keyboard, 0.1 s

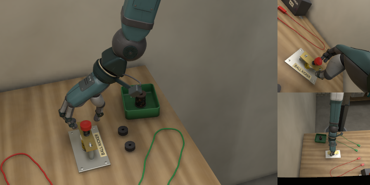R -137 621 700, -5 99 15, -96 0 -29, 43, tips 15 18 125, 24 75 125, 7 76 125. Base. Camera 1567, 0 61 79, 100 1 0

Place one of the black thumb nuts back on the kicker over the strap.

> d12 r3 w1 k2 e3
